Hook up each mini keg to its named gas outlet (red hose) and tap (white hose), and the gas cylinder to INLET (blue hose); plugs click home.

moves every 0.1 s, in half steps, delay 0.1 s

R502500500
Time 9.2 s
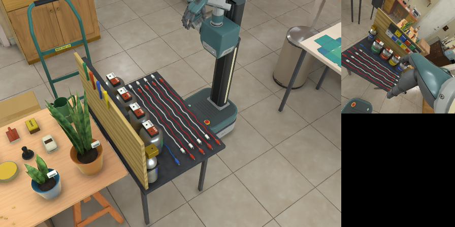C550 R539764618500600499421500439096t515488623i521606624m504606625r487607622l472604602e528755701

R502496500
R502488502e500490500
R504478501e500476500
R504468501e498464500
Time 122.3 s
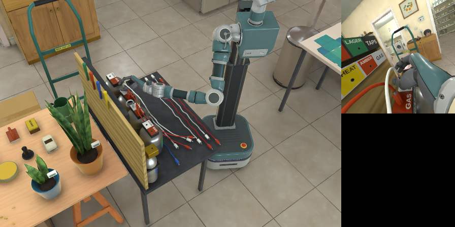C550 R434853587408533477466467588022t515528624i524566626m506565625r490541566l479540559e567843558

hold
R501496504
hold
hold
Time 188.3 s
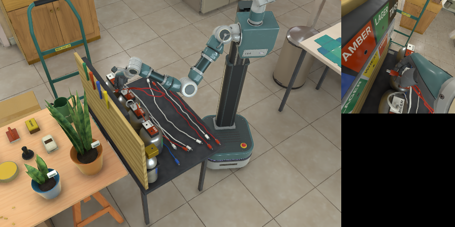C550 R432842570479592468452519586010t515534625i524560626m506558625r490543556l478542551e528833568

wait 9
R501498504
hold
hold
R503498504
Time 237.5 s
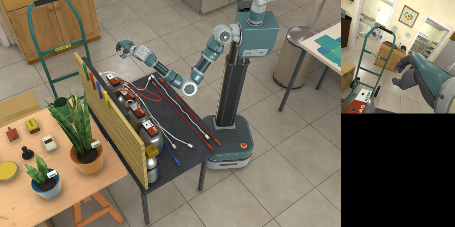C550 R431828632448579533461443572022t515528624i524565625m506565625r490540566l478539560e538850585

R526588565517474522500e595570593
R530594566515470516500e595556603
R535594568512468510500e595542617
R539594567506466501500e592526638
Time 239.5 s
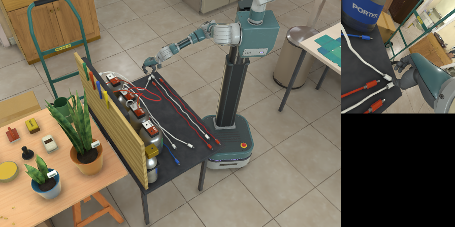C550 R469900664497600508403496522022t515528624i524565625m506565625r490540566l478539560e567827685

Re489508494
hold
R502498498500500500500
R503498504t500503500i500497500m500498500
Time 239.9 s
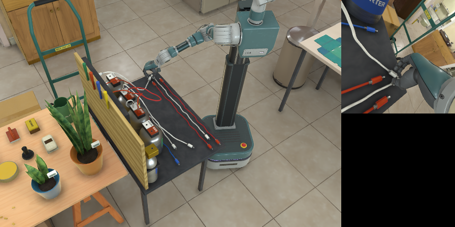C550 R470903664501600508402499521022t515528624i524565625m506565625r490540566l478539560e567828684

R502502528500502500500t500505500i500495500m500496500
R502506552502504500500t500505500i500495500m500496500
R503514546t500505500i500496500m500496500
R504522524500502500500t500504499i500498499m500499500
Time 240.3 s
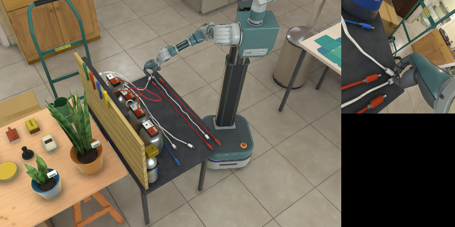C550 R470905671502600509403500523013t515533624i524560626m506561625r490540566l478539560e567826685

R505530505t501511497i499494498m500495498r500500498l501501498
R504530499t502513496i499493498m500494498r500500497l501500497
R504522497t502509497i499495499m500496498r500500497l501500497
Rt502502499i500498499m500499500r500500497l501500497
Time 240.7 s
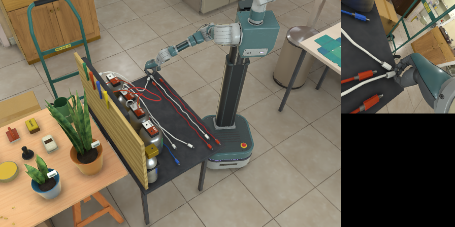C550 R470910673502600508403500524000t514541622i523555624m506555623r490540564l479539558e567828684

Rt502500500i500499500m500502501r500500497
Rr500500497l500501498
Rr500501498
Rt502502500r500501498l500501499
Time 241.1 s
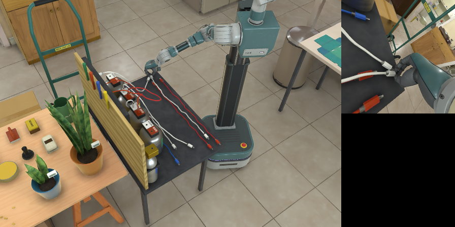C550 R470910673501600508403499524001t513540622i523555624m506556624r490540561l479539555e567828684

Rr500500499
R504502497t500501500i500500501r500499500
R501498496t500499500i500501500r500499501l500499501
Rt500498500i500502500m500502500
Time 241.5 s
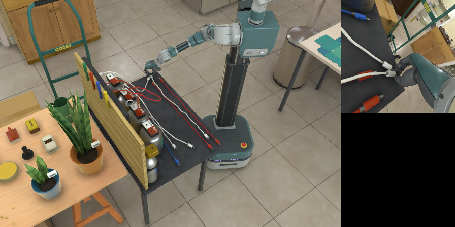C550 R470909673501600508403499524001t513540623i523555625m506557624r490541560l479540554e567828684

Rt501498500i500503500m500503500
Rt501497500i500503500m500503500
Rt501492500i500508500m500506500r500500501l501500501
Rt501491501i500510501m500506501r500500503l501500502
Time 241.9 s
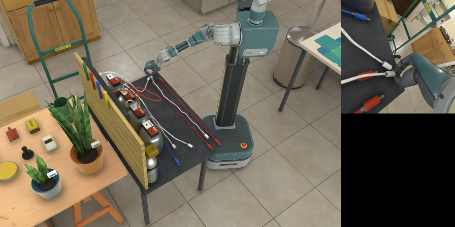C550 R470909673502600509403500524006t513537623i523557624m506559624r490540560l478539555e567828684

R502498500i500511501m500505501r500501503l500500503
Rt501496501i501509501m500503501r500501503
Rr500500502l500500502
Rr500500502
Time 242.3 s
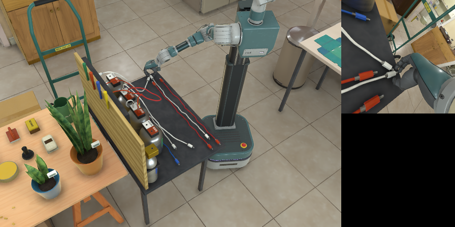C550 R470909673502600509403500524024t514528624i524569625m506566625r490541564l478539558e567828684

R502500498t501499500l501500501
R500500486i500501501
R495500468t500499500i500500501l500500501
R491500457i500499501
R491500453i500500501
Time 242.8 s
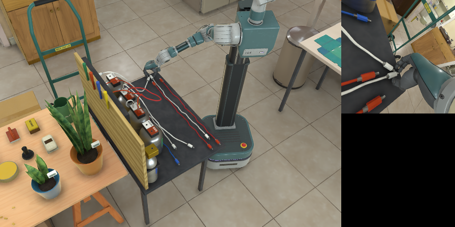C550 R469909669502600509403500524026t515527624i524570626m506567625r490541566l479539559e566830682

R495500466t501504499i500498499m500498499
R499502482t501508499i500495499m500496499r500500497l501500497
Ri500496499
Rt500505499r500500497
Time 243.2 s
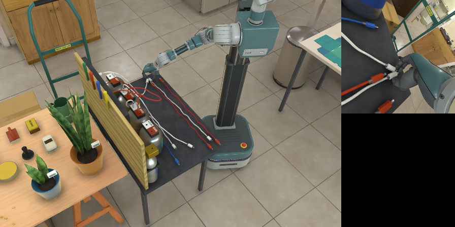C550 R468909664502600509403500524021t515530624i524568625m506564624r490541564l479539558e565832681

Rt501502500r500500497l500500498
Rt501500500l500500498
R502500498t501499501i500498500m500500501r499501498l500501498
R503490495i500499500r499501500l500501500
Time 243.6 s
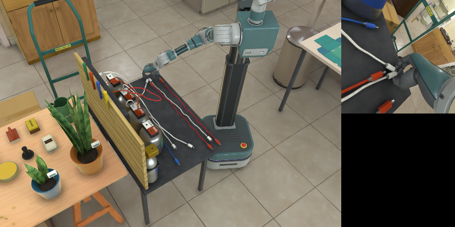C550 R468909664502600509403500524019t514531624i524568625m506563624r490540561l479539556e565832681

R507476495t501499500m500501500r500500501l500500501
R511466494t500499500i500497500m500502500r500499505l500499504
R516466496t500497500i500499500m500503500r500499505l500499504
R512476496r500499503
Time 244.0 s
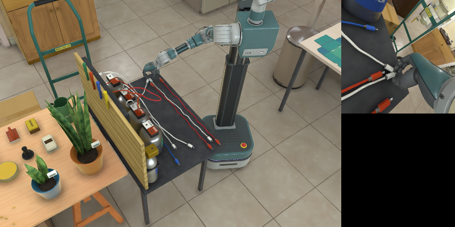C550 R469904663502600509403500524021t515529624i524566626m506565625r490540564l478539558e567830683

R506488499i500501500r500500501
R502496498
hold
hold
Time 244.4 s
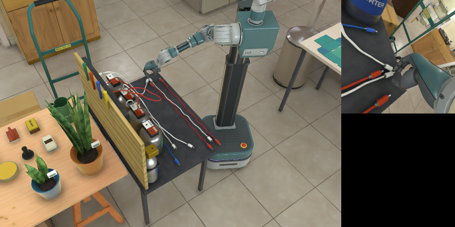C550 R470902663502600509403500524024t515527624i524566626m506566625r490540566l478539559e568829683

hold
hold
R499500494
hold
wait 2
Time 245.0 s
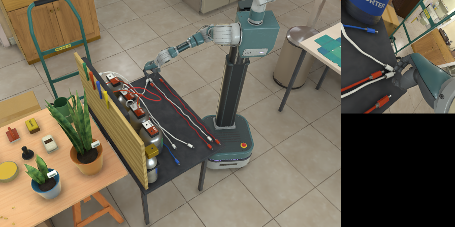C550 R470902662502600509403500524024t515527624i524566626m506566625r490540566l478539559e567829683

R485502480500496500500t500503500i500497500m500498500
R470506464500492500500t500505499i500497499
R475504467t500502500i500498500
Rt500504499i500498499m500498499
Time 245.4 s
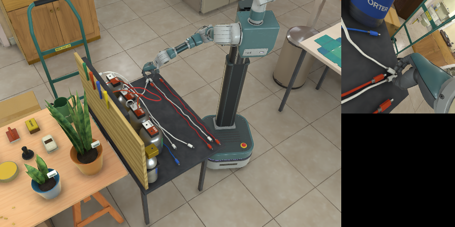C550 R466903658502600508402500520019t515530624i524564625m506565625r490540566l478539559e562831681

Rt501509498i499495499m500496499r500501498l501500498
Rt500499500i500501500m500500501r500500501l501500500
Rt500496501i500502501m500501501r500500501
Rl500500501
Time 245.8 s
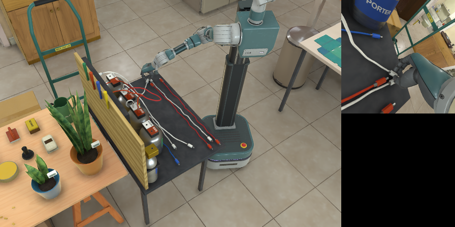C550 R466903657502600509402500520014t515534623i524562625m506563625r490540565l479539559e562831681

hold
hold
R494510501500496500500
R486522502502494500500
R488528500
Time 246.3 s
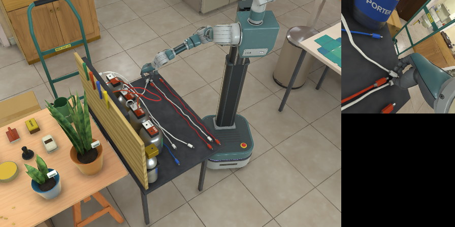C550 R465905658502600509402500519019t515530624i524564626m506564625r490540566l479539559e561831681

R496524499
R502520500
R506518501
R506512501
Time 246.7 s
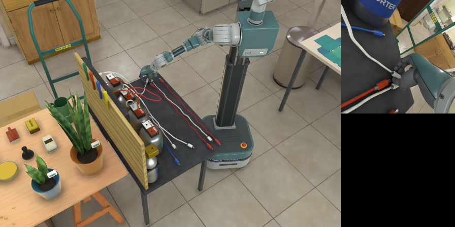C550 R463909658502600509402500518019t515530624i524563625m506564625r490540566l479539559e560833679

R506512501
hold
hold
R510512502t500503500i500499500m500497500
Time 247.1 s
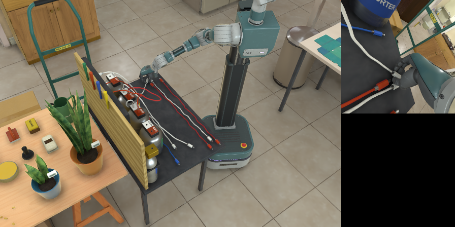C550 R463909658500600509402499518019t515529624i523563625m506564625r490540566l479539559e560833679

R513512504t500505500i500496500m500495500
R513514504t500505500m500495500
Rt500501500
R512514502i500494500m500500499
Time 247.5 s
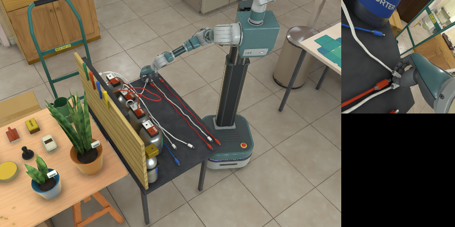C550 R463909658500600509402498517015t515532625i524563626m506561626r490540566l479539559e561833679

hold
Ri500493499
Ri499491499
Ri499491499
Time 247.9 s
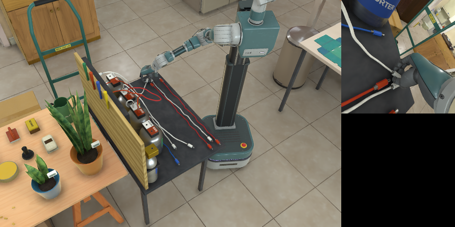C550 R464909658500600509402498517015t515531625i525562627m506561625r490540566l479539559e561833679

Rt500508498i498494498m500497499
Rt502521493i497488495m499492497r500500497l500500498
Rt504531487i496483492m499486494l501500497
Rt504532485i496480491m499485492r500500497
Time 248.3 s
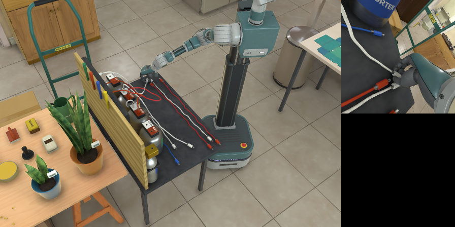C550 R464909658500600509402498517011t515534624i524560626m506560625r490540564l479539558e561833679

Rt504530487i497481493m499485493r500500497l501501497
R508506501t504527489i497483494m499487494r500500497
R506498499t504525490i497484494m500488495r500500497l500500498
R504488499t503524490i497485494m500489495r500500497l500500498
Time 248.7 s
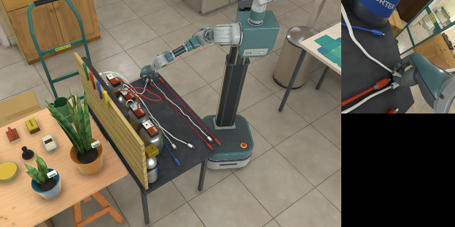C550 R464909658501600509402499518011t515534624i524560626m506560625r490540560l479540555e561833679

R504480499t503523491l500500498
R504482499500500500500i497486495r500501497l500501498e495486509
Rt503522491m500490495l500501498
Rt504522492i497487495m500490496
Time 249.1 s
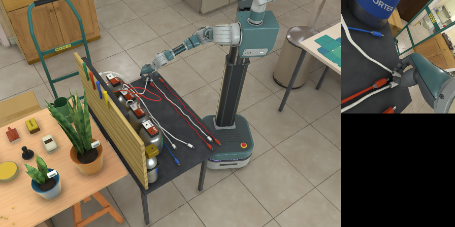C550 R464906659501600509402500518011t514534624i524559626m506560625r490541557l479541552e561831681

Rr499501499l500501499
R501492496t503521492
R503454491497508505500r500502499
R504414485493516509500
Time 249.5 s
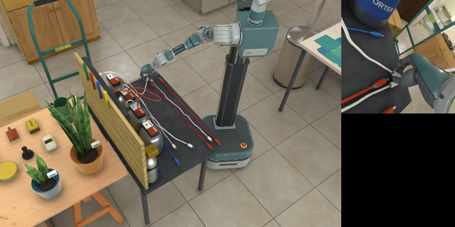C550 R464903658501600508402499520011t515533624i525559626m507560625r490542556l478542551e561830682

R507396477490522514500
R508398471489528518500
R509406466489532520500
R510412462487532520500e514524484
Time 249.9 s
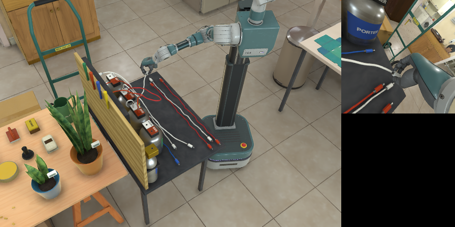C550 R465882652489599501408490539011t514533624i525559626m507560625r490543556l478542551e567831682

R514420457487532520500e509528478
R517428455487532520500e504532473
R520438448489532522500e498532472
R523448442489530522500e493532469
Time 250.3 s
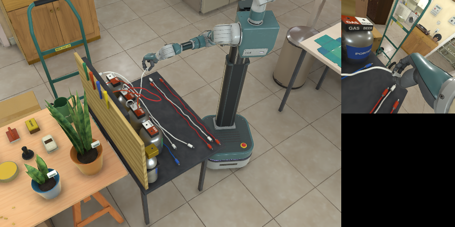C550 R468866643474596496422481560011t514533624i525559626m507560625r490543556l478542551e569838677

R529458435489530524500t504521492i497488495e491534465
R532466430487530524500e493544453
R535474422488528526500e496554436
R537480413488526526500e498558423
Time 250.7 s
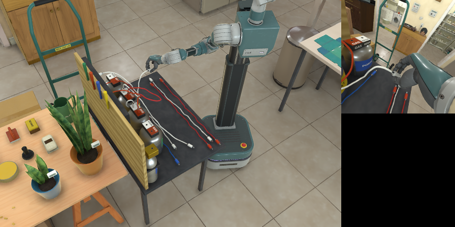C550 R474859629456590496441475577011t515533624i524559626m507560625r490543556l478542551e568847667

R542488405486524526500e501558417
R545492398482522527500e507554412
R547496394480520525500e511546411
R544494392478514526500e515536415
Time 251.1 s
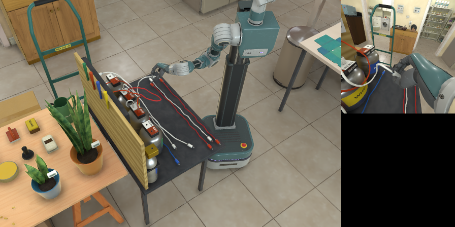C550 R482856609439579494460476588011t515533624i524559626m507559625r490543556l478542551e570858649

R542494392474508526500e515528429
R541494395472500527500e497516456
R537494399471494525500e494508473
R532494406471488525500e504506475
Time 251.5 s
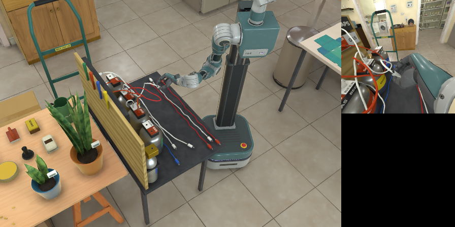C550 R490855586425564481465487593011t515533624i524559626m507559625r490543556l478542551e571862638

R529496411471484523500e513506480
R527496413473482524500e504504489
R524494417475478524500e476498504
R518494420475478524500e457494509
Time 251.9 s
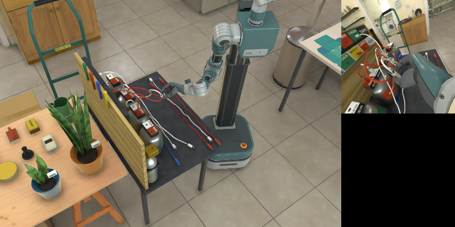C550 R495853566419544461455498589011t515533624i524559626m507559625r490543556l478542551e571862635

R511496424477478524500e440492507
R506498422478478526500e443494497
R503500415478484526500e459502470
R501500413479490521500e475506445
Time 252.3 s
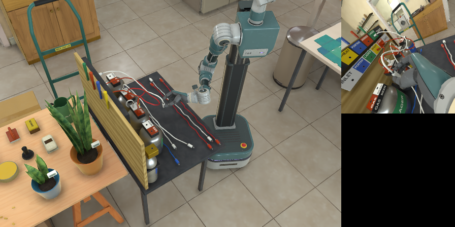C550 R496852551420525445444502583011t515533624i524559626m507559625r490543556l478542551e562862635

R501498441486494514500
R501498478
Ri498489496
hold
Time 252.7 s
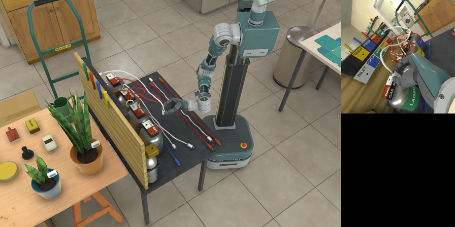C550 R496851541420513441441504581011t515533624i524559626m507559625r490543556l478542551e559862627

hold
hold
R503500504
R503500506
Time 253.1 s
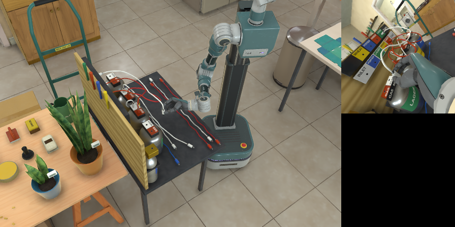C550 R496851541420513441441504580011t515533624i525559626m507559625r490543556l478542551e559862627

hold
hold
hold
R469496482502500500500
R436496463506500501500
